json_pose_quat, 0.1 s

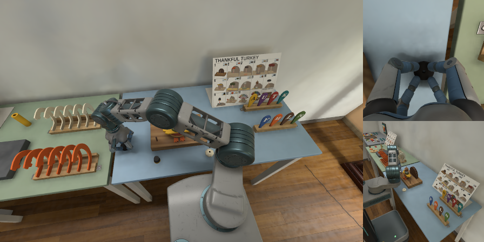R 414 408 22, 0 0 -100, 70 72 0, 36, tips 0 -27 156, 27 0 155, 0 28 156, -25 0 156. Base. Head -7 54. Camera 12 153 741, 58 -8 -81, -13 -99 0
{"arm": {"position": [0.414, 0.408, 0.022], "rotation": [0.001, 0.377, 0.926, -0.001], "gripper": 0.036, "thumb": [0.000, -0.027, 0.156], "index": [0.027, 0.000, 0.155], "middle": [0.000, 0.028, 0.156], "ring": [-0.025, 0.000, 0.156]}, "base": [0.000, 0.000, 0.000], "head": [-0.131, 0.945]}

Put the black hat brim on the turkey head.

{"arm": {"position": [0.414, 0.408, 0.020], "rotation": [0.001, 0.376, 0.926, -0.002], "gripper": 0.018, "thumb": [0.000, -0.022, 0.155], "index": [0.020, 0.000, 0.153], "middle": [0.000, 0.022, 0.153], "ring": [-0.017, 0.000, 0.153]}}
